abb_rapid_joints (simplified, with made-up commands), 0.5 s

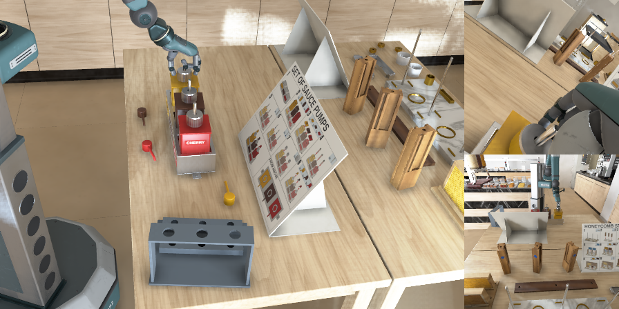R joints 59 38 119 -15 10, 349 -444 967, 11 4 -99, 38 -92 1, 34, tips 15 13 124, 15 80 125, 6 44 74. Torso joints 759. Base. Camera -873 -885 1723, 75 16 -64, 27 -96 7
MoveAbsJ [59.2,38.5,119.1,-15.5,10.4], v10, fine, tool0;
g_MoveTo 33.6;
Set_thumb [15.2,13.3,124.1];
Set_index [15.3,80.2,125.1];
Set_middle [6.4,43.6,74.1];
Set_torso [759.2];
Set_base [0.0,0.0,0.0];

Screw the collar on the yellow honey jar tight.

MoveAbsJ [58.2,37.9,118.6,-14.2,-1.5], v20, fine, tool0;
g_MoveTo 33.3;
Set_thumb [15.3,13.0,124.1];
Set_index [15.3,80.5,125.1];
Set_middle [6.4,43.4,73.6];
